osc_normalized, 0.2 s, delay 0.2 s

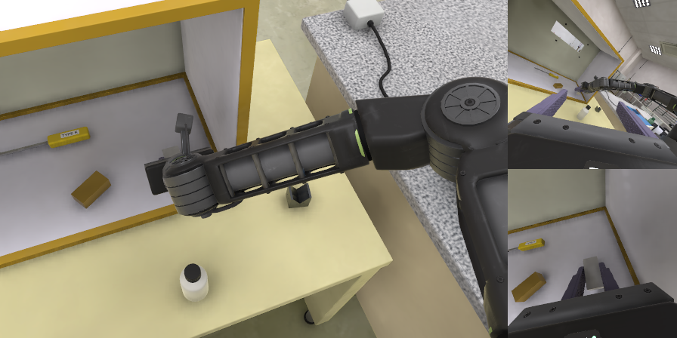R 621 -384 59, 53 -37 -76, -57 -82 0, 31. L 417 87 265, 36 -93 -7, -83 -36 42, 110. Camera 284 -86 771, 25 -45 -86, -82 -57 7

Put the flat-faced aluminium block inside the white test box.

[0.014, -0.007, -0.052, 0.000, 0.000, 0.000, 1.00, 0.000, 0.000, 0.000, 0.000, 0.000, 0.000, -1.00]
